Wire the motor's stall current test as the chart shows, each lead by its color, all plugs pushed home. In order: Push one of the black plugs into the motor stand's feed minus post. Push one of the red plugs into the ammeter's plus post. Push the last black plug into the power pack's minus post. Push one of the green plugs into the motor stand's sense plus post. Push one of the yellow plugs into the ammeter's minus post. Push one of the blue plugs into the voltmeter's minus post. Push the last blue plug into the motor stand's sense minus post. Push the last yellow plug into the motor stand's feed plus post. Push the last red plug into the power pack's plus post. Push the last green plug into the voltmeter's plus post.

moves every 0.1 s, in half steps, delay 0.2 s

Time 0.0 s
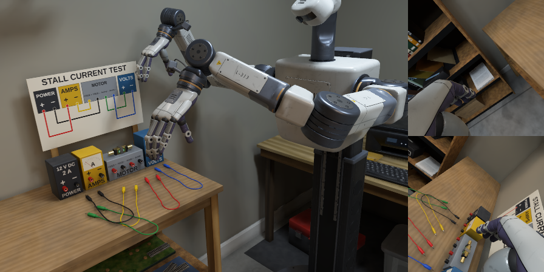C522 R456570580500600500424500435096t515488623i521606624m504606625r487607622l472604602e501584643 L477589451500600500576500565096t515512623i521394624m504394625r487393622l472396602e564572432

hold
Lm500502500
Li498500500m500519499r500511501l500502501
Li496500500m500544485r500542494l502524507
Li495500500m501554462r502563467l506554496
Lm502539457r503549448l507560468
Li498500500m502516471r502521458l504536455
Ll501509466
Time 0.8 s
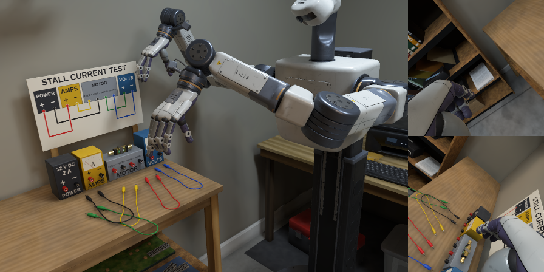C522 R456570580500600500424500435096t515488623i521606624m504606625r487607622l472604602e501584643 L477589451500600500576500565080t515512623i517394624m505441607r488440612l475426609e564572432

Lm500501494l500499487
Lt500499500i500501500m500500495r500499495l501499494
R502500499 L510502492500498500500t500488501i500511501r500499496
R506500498 L527506480500492500500t500485501i500513501e524500477
R511500496 L549510459501484502500t500487498i500515494e545492459
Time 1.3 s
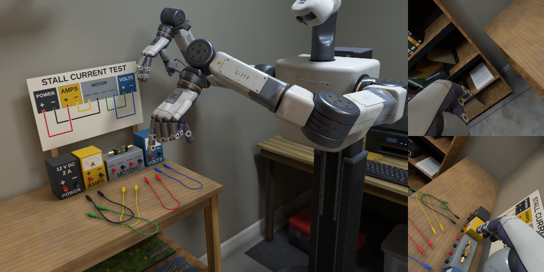C522 R456570580500600500424500435096t515488623i521606624m504606625r487607622l472604602e501584643 L477589451500600500576500565071t515512623i515395624m506457576r490461569l479461562e564572432

R514500493 L569514444501476502500t500489492i500514486e562498446
R518498491 L582518433501468504500t501488484i501513484e567510444
R520498491 L586520431501464504500t500490486i501510490e566508451
R522500490 L586520431501460502500t500489490i501510496e576490452
R522500490 L582518433501460502500t501489496e575468461
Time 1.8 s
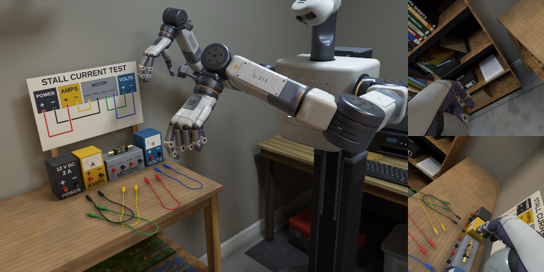C522 R459570579500600500424500435096t515488623i521606624m504606625r487607622l472604602e501583643 L489592441498600500565501576036t516489616i516421612m506456574r490460566l479461560e575572422

R522500490 L582516433501460502500t502489499i501505500e582462463
R523502492 L585520434501460502500i501505500e580466470
R520500491 L586518431501462502500t500499499i501506498m500500499r500500499l500500499e582470473
R518500491 L584518432503466501500t499503500i500503500m500500501r500499500l500501500e581486476
R514500493 L574516440503472501500t499500500m500500501r500499500l500500501e569502480
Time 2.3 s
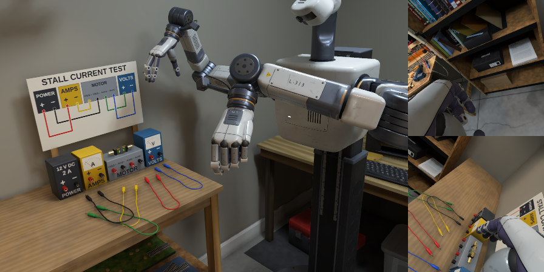C522 R464570576500600500424500435096t515488623i521606624m504606625r487607622l472604602e501584643 L510597425495600500536502593014t518473607i517432608m506456574r490460566l479461560e594567412

R511500496 L560514453501480502500t500497499i500504499m499500500l501500500e554510485
R508500497 L536508470500488500500t501487495i502512494m500500497r500500497l500499498e535504492
L514504486t501499500i500499500m500499500r500501500l500500499e514502497
L503500497m500500501l500500501
hold
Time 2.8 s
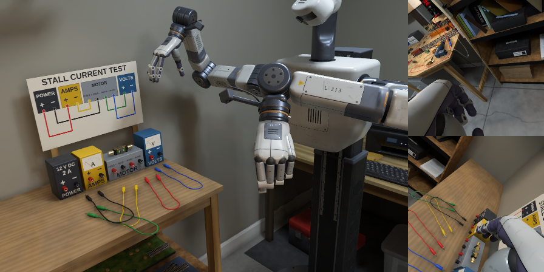C522 R468570575500600500424500435096t515488623i521606624m504606625r487607622l472604602e501584643 L526600412493600500515501599006t517469605i518440606m506457573r490459565l479461559e610566408

hold
hold
B500500495
L498500501 B500499487
B500498478
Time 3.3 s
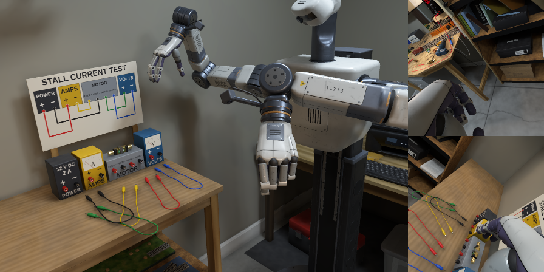C522 R468570575500600500424500435096t515488623i521606624m504606625r487607622l472604602e501584643 L527601411494600500515501599011t518472606i518435607m506457574r490460566l479461560e610566407

B500497469
B500497462
B500496453
B501495447
B501494440
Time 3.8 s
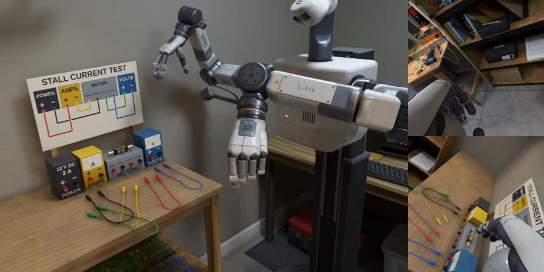C522 R472570593500600500417500445096t515488623i521606624m504606625r487607622l472604602e514584656 L509601423494600501527501596011t518472606i518435607m506457574r490460566l479461560e592566409

B501494435
B501494429
B501493425
B503493422
B504493420
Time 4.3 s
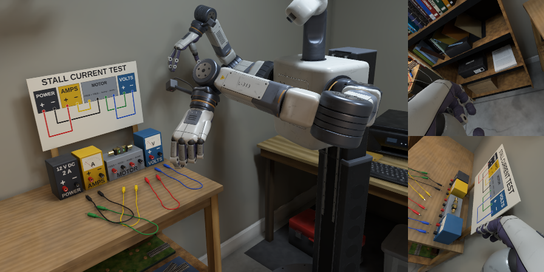C522 R486570626500600500405500467096t515488623i521606624m504606625r487607622l472604602e542584677 L479601453494600502550501586011t518472606i518435607m506457574r490460566l479461560e556566418

B503492417
B503492416
B505493417
B505494418
B505494420
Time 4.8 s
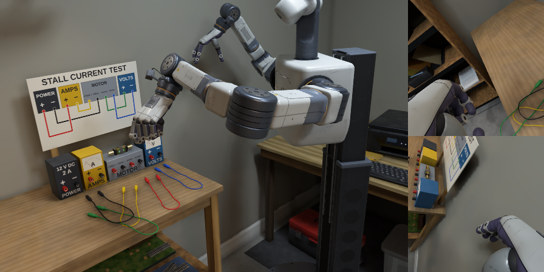C522 R512570661500600500400500498096t515488623i521606624m504606625r487607622l472604602e581584692 L453600497495600504574501567011t518472606i518435607m506457574r490460566l479461560e516566441

B505494423
B505495427
B505496432
B504496438
B504497444
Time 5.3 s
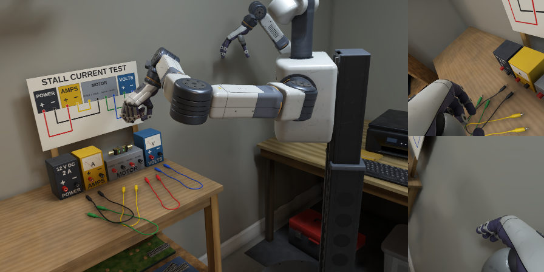C522 R543571683500600500403500526096t515488623i521606624m504606625r487607622l472604602e618584694 L441600542497600505590501544011t518472606i518435607m506457574r490460566l479461560e486566471

B504498451
B503498458
B503499466
B502499475
B501499483
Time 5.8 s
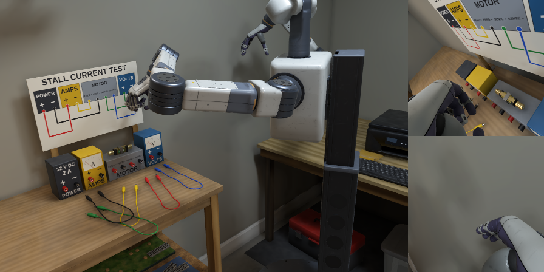C522 R565570692500600500409500542096t515488623i521606624m504606625r487607622l472604602e641584689 L440600571497600505596501527011t518472606i518435607m506457574r490460566l479461560e471566492

B500500492
hold
hold
hold
hold
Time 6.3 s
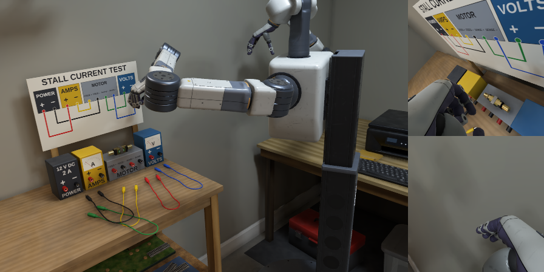C522 R569570692500600500411500545096t515488623i521606624m504606625r487607622l472604602e645584688 L441600575497600506597501524011t518472606i518435607m506457574r490460566l479461560e469566497

hold
hold
hold
L490510484500498500500
L480524467500494500500
L466540444502490499500
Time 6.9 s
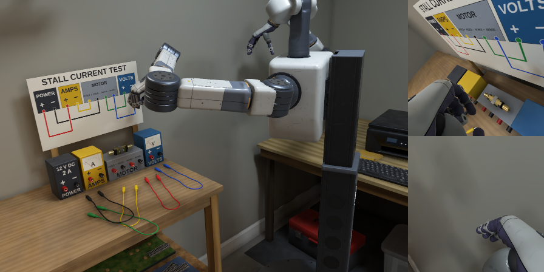C522 R569570692500600500411500545096t515488623i521606624m504606625r487607622l472604602e645584688 L441601575497600506597501524011t518472606i518435607m506457574r490460566l479461560e469566497

L453550427502484499500
L447558417503480501500
L447560415503478501500e518528443
L447560415501478502500e519522447
L445560416501476502500e518522455
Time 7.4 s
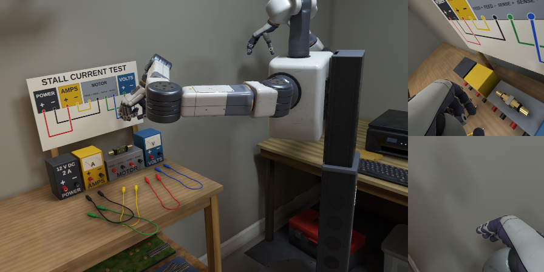C522 R569570692500600500411500545096t515488623i521606624m504606625r487607622l472604602e645584688 L431611560497600507593501535011t518472606i518435607m506457574r490460566l479461560e472574483

L445566417503476501500e516526462
L446570419503476501500
L447574428503478501500
L450582435502478499500
L452592447502482499500
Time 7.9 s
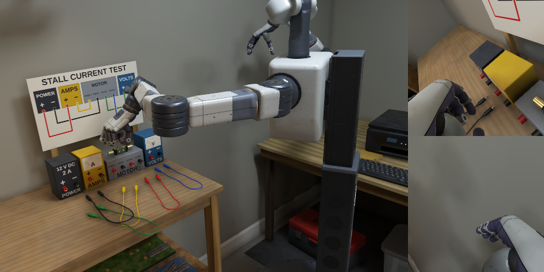C522 R569570692500600500411500545096t515488623i521606624m504606625r487607622l472604602e645584688 L417627540495600507585501553011t518472606i518435607m506457574r490460566l479461560e476580473

L453598457501486502500e501530502
L458602470501492502500e496530512
L461600480e492532520
L471584489e492530520
L480562497
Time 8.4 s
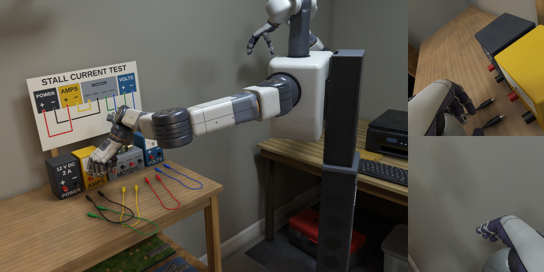C522 R569570692500600500411500545096t515488623i521606624m504606625r487607622l472604602e645584687 L407648529494600508578500563011t518472606i518435607m506457574r490460566l479461560e476586474

L491532499
L498512501
hold
hold
hold
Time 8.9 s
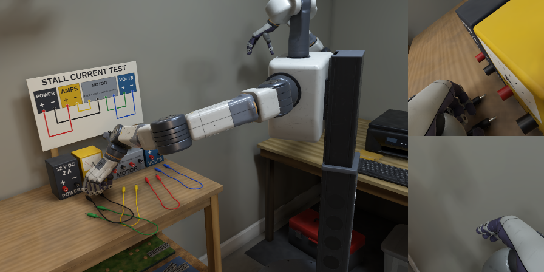C522 R569570692500600500411500545096t515488623i521606624m504606625r487607622l472604602e645584688 L402661528494599508578500563011t518472606i518435607m506457574r490460566l479461560e475591477

L503514501500498500500t500495500i501505500
L504526501498496501500
L504528501i500505500
L500518500500498500500i500505500
Lt500499500i500504500
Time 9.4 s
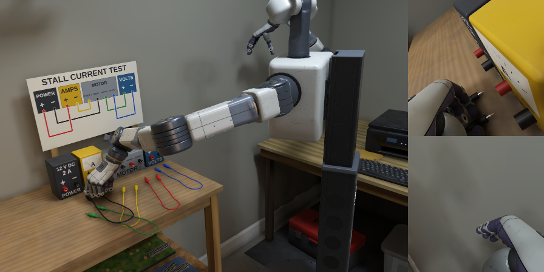C522 R569570692500600500411500545096t515488623i521606624m504606625r487607622l472604602e645584688 L403664528493600507577500564005t518468606i519439608m506457574r490460566l479461560e475592478

L500510500t500498501i500504501
Lt500501501i500502501
Lt500494497i501506497m500500499r500499499l500500499
Lt502486493i503513492m500500497r500500497l500500497
Lt503480488i504517488m500500497l501500497
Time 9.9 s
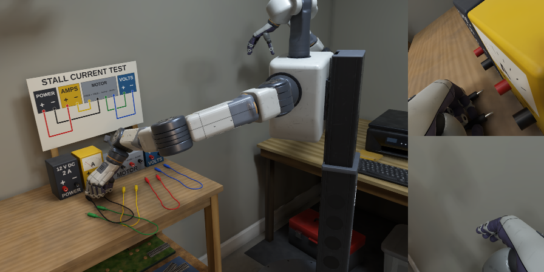C522 R569570692500600500411500545096t515488623i521606624m504606625r487607622l472604602e645584688 L403665528493599508576500565002t518467606i518443608m506457574r490460566l479461560e475593478

Lt503482490m500500497r500500497
Lt503482490i504517490m500500497r500500497l501499498
Lt502482491m500500497r500500497l501500498
L501496502m500500497r500500497l500500498
L502474499t502482490m500500497r500500497l500500498
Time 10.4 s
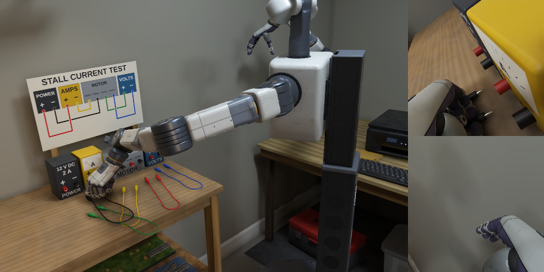C522 R569570692500600500411500545096t515488623i521606624m504606625r487607622l472604602e645584688 L403665528493599508576501565000t518464604i519444606m506457569r490460562l479460556e475593478

L509444507i504518488m500500497l500500498
L525420523500498500500e498466494
L549426544500494500500m500499498r500499498l500499498
L571454564500492500500
L584486576500492500500
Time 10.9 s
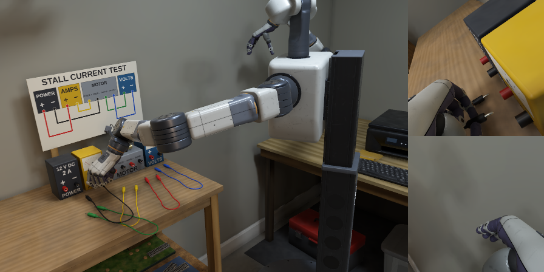C522 R569570692500600500411500545096t515488623i521606624m504606625r487607622l472604602e645584688 L407652532493599508575500566000t517463605i519444607m506456564r490460558l479460552e475588477

L586502580499494498500m500499499r499498499l500499499
L571516570499496498500e484510544
L547530549
L525534527
hold
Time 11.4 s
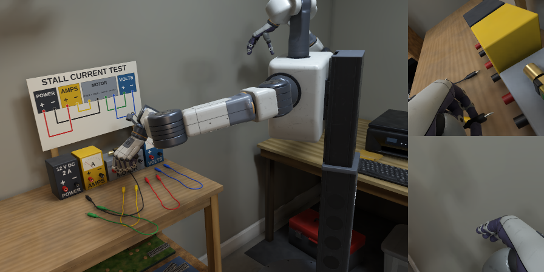C522 R569570692500600500411500545096t515488623i521606624m504606625r487607622l472604602e645584688 L424652548493599507572500569000t517463605i519444607m506455563r490458556l478458551e472589483

hold
hold
L500500500
L499500503
L493502511500498500500
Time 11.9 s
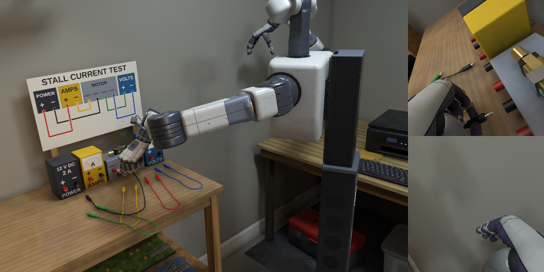C522 R569570692500600500411500545096t515488623i521606624m504606625r487607622l472604602e645584687 L426655550493600507572500569000t517463605i519444607m506455563r490458556l478458551e471591486

L486502522503496501500
L485502522
L486500522500496500500
L487500517500494500500
L489500517500492500500
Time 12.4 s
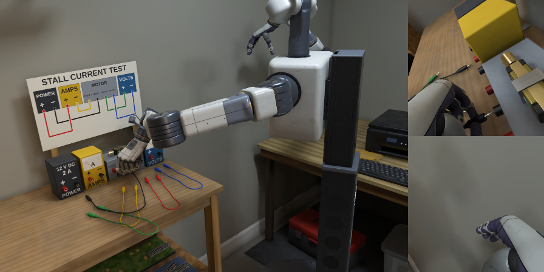C522 R569570692500600500411500545096t515488623i521606624m504606625r487607622l472604602e645584687 L424656554492599508571500571000t517463605i519444607m506455563r490458556l478458551e470592490

L488500519500490500500
L486500522500488500500
L487500524500488500500
L488498526501490502500
L488498526501492502500
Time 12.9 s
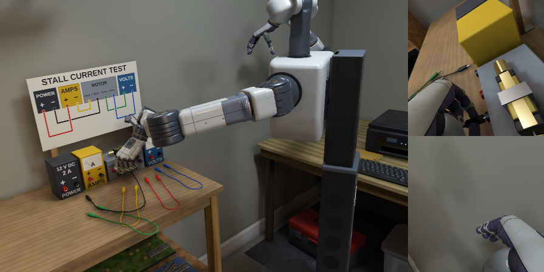C522 R569570692500600500411500545096t515488623i521606624m504606625r487607622l472604602e645584687 L422656556492599507563500577000t514463604i519444607m506455563r490458556l478458551e469593496

L487500528500492500500
hold
hold
hold
hold
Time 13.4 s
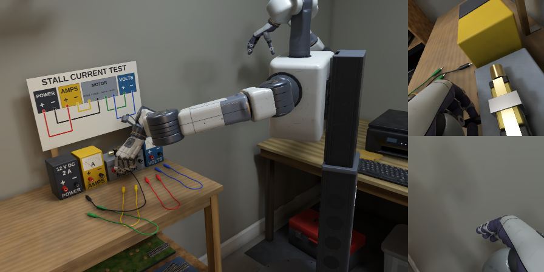C522 R570570692500600500411500545096t515488623i521606624m504606625r487607622l472604602e645584687 L421656558492599506558500581000t512462604i519444607m506455563r490458556l478458551e468594500

L496498508t504492496i502510495
L500500500t500500499i500501500
L501500497t500502500i500498500
L500498500t500504501i500497499
L500488500t501508501i499493499m500501503r500501502l500501501e498490501
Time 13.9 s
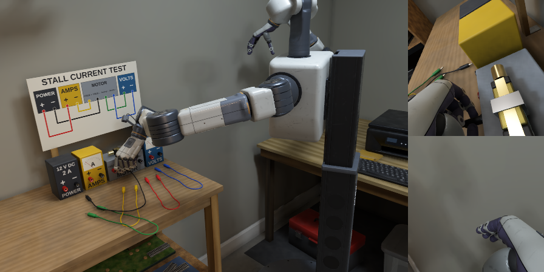C522 R569570692500600500411500545096t515488623i521606624m504606625r487607622l472604602e645584687 L421656558491599507559500581000t512463604i518442608m506455563r490458556l478458551e468593498

L504476499t504509502i499492500m500501507r501503503l501503503e497482499
L515456495500504500500t504504501i499495500m500502507r500501506l501502505e499474485
L530444489500510500500t504501501i500499500m500500506r500500504
L553454488500522500500i500501500m500500504r500501503l500500502
L572476487500532500500m500500503r500500502l500500504
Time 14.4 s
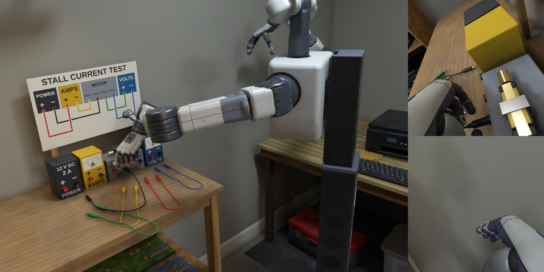C522 R569570693500600500411500545096t515488623i521606624m504606625r487607622l472604602e645584688 L423648557491599507562500579011t516472606i517434607m506457571r490460562l479461556e469589495

L579494489499538498500m500500502r500500502l500500503
L577500490499540498500r500500502
L576504492499540498500r500500502l501500501e518496449
L573514491500538500500e518496455
L559542492500532500500
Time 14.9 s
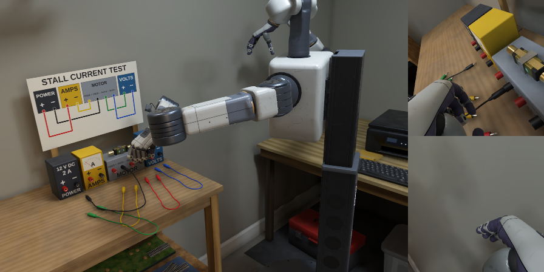C522 R569570692500600500411500545096t515488623i521606624m504606625r487607622l472604602e645584688 L442645554494599508582500557011t517471606i517434608m506457574r490460565l479461559e473588482

L540570494499526498500r500500501
L520578497499516498500
L506564500
L500536500
L500514500
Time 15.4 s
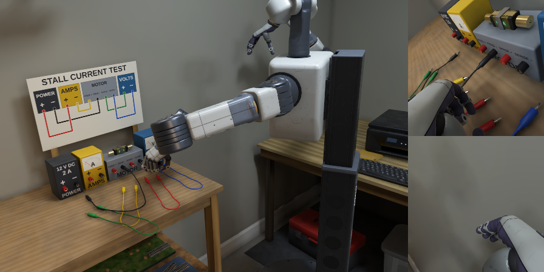C522 R569570692500600500411500545096t515488623i521606624m504606625r487607622l472604602e645584687 L451658553496600509592500540011t517471606i517434608m506457574r490460566l479461560e475591477

hold
hold
hold
L501514502t500495500i500505500
L501526502
L501526502i500505500e497506510
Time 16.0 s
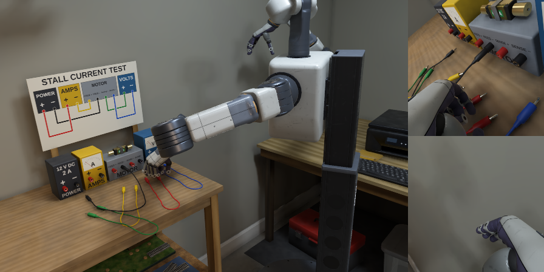C522 R569570692500600500411500545096t515488623i521606624m504606625r487607622l472604602e645584687 L451661553496599509592500540011t517471606i517434608m506457574r490460566l479461560e475593478

L500514500i500505500
L500506500i500505500
Lt500498500i500505500
Li500500501
L502502499t501494497i501506497m500500499r500499499l500500499
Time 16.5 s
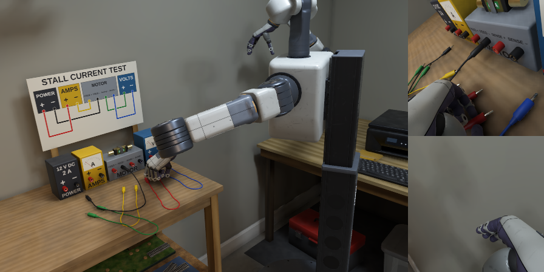C522 R569570692500600500411500545096t515488623i521606624m504606625r487607622l472604602e645584688 L451665553496599509592500540002t517466606i518442608m506457574r490460566l479461560e475594479

L502482499t502487493i503513492m500500497r500500497l500500497
L499456498t503481488i504518487
L495424498500496500500t503483489i504517488m500500497r500500497l501500497
L487408494500494500500t503481489i504518488m500500497r500500497
L459424479500488500500t503482491m500500497r500500497l501499498e504462486
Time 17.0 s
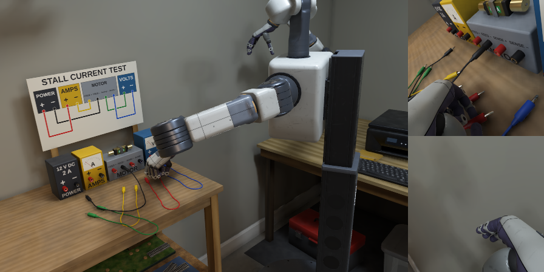C522 R569570692500600500411500545096t515488623i521606624m504606625r487607622l472604602e645584688 L451659553496599509591500541000t517463604i519444606m506457571r490460563l479461557e475592477

L425450463500484500500m500500497r500500497l500500498
L404478451500478500500t503482490m500500497r500500497l500500498
L397494447500476500500
L396500446500476500500m500500497r500499498l500499498
L397500447500476500500e498496505
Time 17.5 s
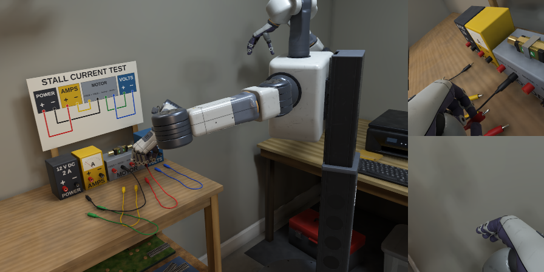C522 R569570692500600500411500545096t515488623i521606624m504606625r487607622l472604602e645584688 L439646547495599509587500550000t518463605i519444607m506457566r491460559l479461554e476586474

L397500447498476501500e493492511
L397502447499478503500m500499499r499499499l500499499
L405516453501486502500
L418530461501492502500
L447546476i504519487r500498499l500499500
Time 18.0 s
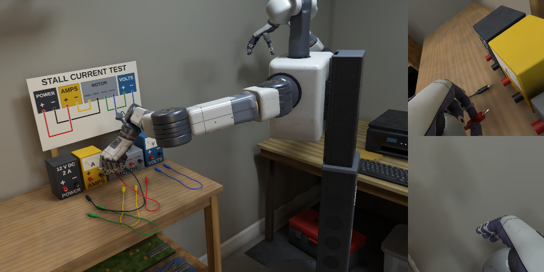C522 R569571692500600500411500545096t515488623i521606624m504606625r487607622l472604602e645584688 L413646534494600507575500566000t518463605i519444607m506456563r490459557l479459552e475586475

L475548494
L494534502
hold
hold
hold
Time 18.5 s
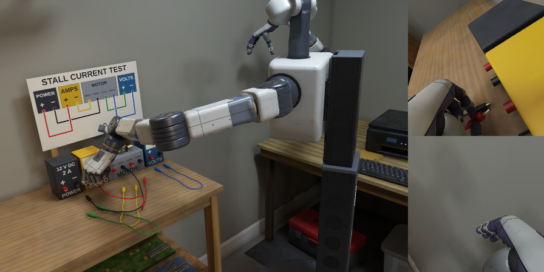C522 R569570692500600500411500545096t515488623i521606624m504606625r487607622l472604602e644584688 L401655529493599507572500569000t518463605i519444607m506456563r490457556l478458551e474590479

hold
hold
L498502505490500491500
L495502510481502483500
L492502513477504478500
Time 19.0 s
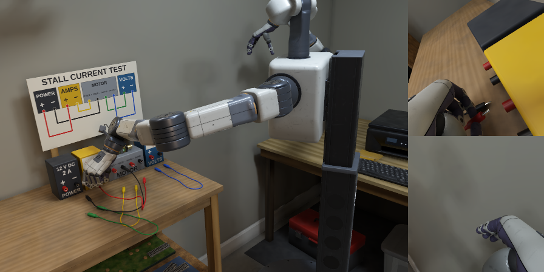C522 R569570692500600500411500545096t515488623i521606624m504606625r487607622l472604602e644584688 L401655529493600507572500569000t518463605i519444607m506456563r490457556l478458551e474590480

L491504512478504480500
L493502511485504486500
L493500509
L491498510497498499500e493494524
L490500514501496502500
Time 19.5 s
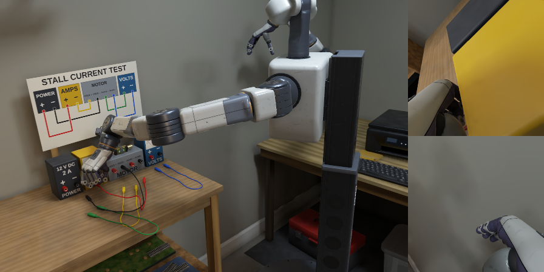C522 R569570693500600500411500545096t515488623i521606624m504606625r487607622l472604602e644584688 L400656531507599492574500567000t518463605i519444607m506456563r490457556l478458551e470590490

L489498517503496503500
L490500514506498504500
hold
hold
hold
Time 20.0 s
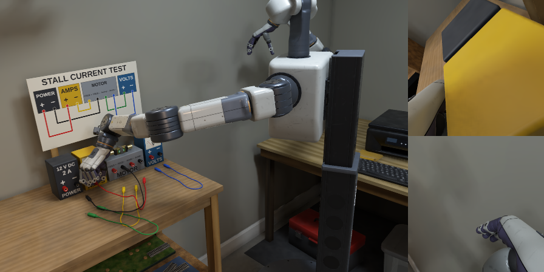C522 R569570692500600500411500545096t515488623i521606624m504606625r487607622l472604602e645584688 L398656533506600493573500569000t517463605i519444607m506456563r490457556l478458551e469589494

hold
hold
hold
hold
hold
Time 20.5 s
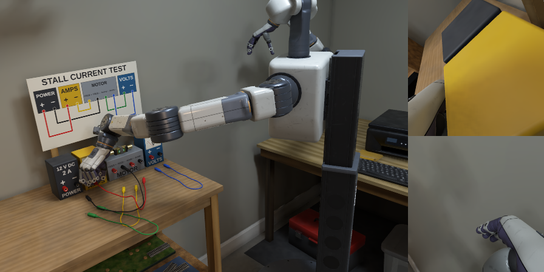C522 R569570692500600500411500545096t515488623i521606624m504606625r487607622l472604602e645584688 L398656534506600494573500569000t517463605i519444607m506456563r490457556l478458551e469590494

hold
hold
L494498513504494505500t503483491i504519486m500499500
L489496523507486508500
L488496527510484509500
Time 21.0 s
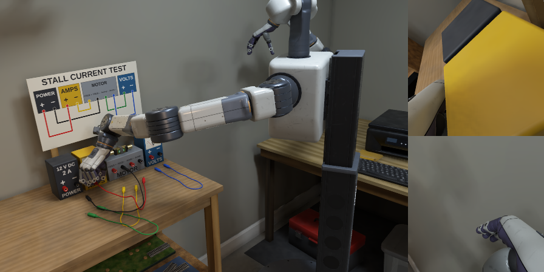C522 R569570692500600500411500545096t515488623i521606624m504606625r487607622l472604602e645584688 L398656534506600494572500569000t517463605i519444607m506456563r490457556l478458551e469590495

L488496527510488509500
L490496527509490507500
L489496529506494506500
L491496529504496505500t506483489i504519487
hold
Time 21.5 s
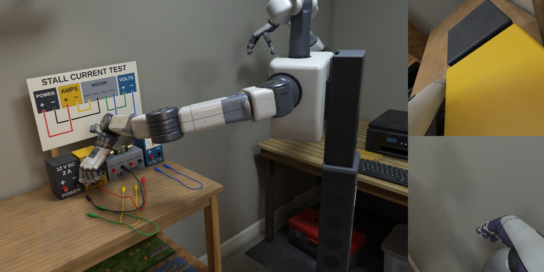C522 R569570692500600500411500545096t515488623i521606624m504606625r487607622l472604602e645584688 L396656536500600500564500577000t514462605i519444607m506455563r490457556l478458551e469591497

hold
L492496524
hold
L494498519t504491496i502511494
L499498504t501500500i500501500
L501500497t500502500i500499500
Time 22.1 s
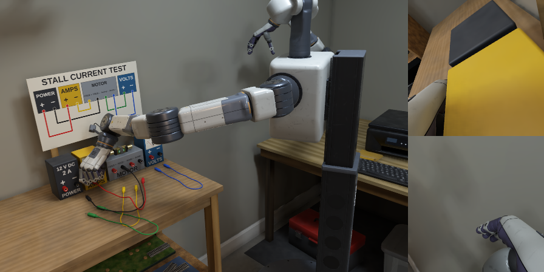C522 R570570692500600500411500545096t515488623i521606624m504606625r487607622l472604602e645584688 L396656536498600502562500579000t512462604i518443608m506455563r490457556l478458551e468591497

L501500497t500504501i500497499
L502494499499502498500t501509501i499493499m500501503r500501502l500501501
L501482497t504509501i499492499m500501506r500503503l501502505
L502468489500502500500t504505501i499495500m500500506r500502506l500501503
L501456474501506502500t504501501i500499500m500500506r500501504l501502503
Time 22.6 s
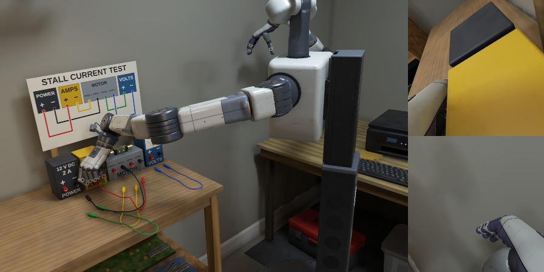C522 R569570693500600500411500545096t515488623i521606624m504606625r487607622l472604602e645584688 L396655536498600502563500578008t512469605i518437608m506455565r490458557l478459552e469591495

L499460454503514503500i500501500m500501505l501502503e514474442
L492480431506524504500m500501504r500500502
L492514429506530506500r500500502l500500502
L493550443506528506500r500500502
L496566470504522505500r500500502l500500501
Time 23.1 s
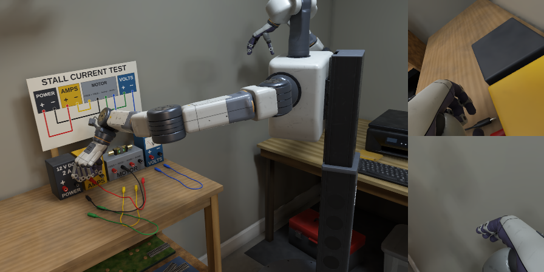C522 R569570692500600500411500545096t515488623i521606624m504606625r487607622l472604602e645584687 L395649524496600505573500568012t517472607i517434608m506457574r490460563l479462558e473587480

L499564490r500500502l500500502
L500542500
L500522500
hold
hold
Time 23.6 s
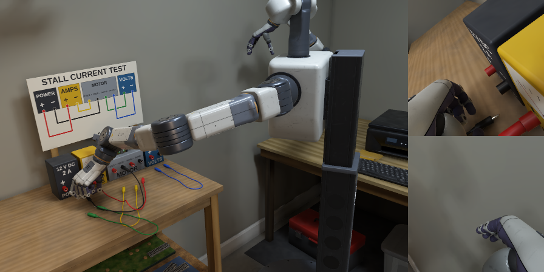C522 R569570693500600500411500545096t515488623i521606624m504606625r487607622l472604602e645584687 L394660521494600507580500561011t517472606i517434608m506457574r490460566l478461560e476591476

L501500502
hold
hold
hold
L499500503
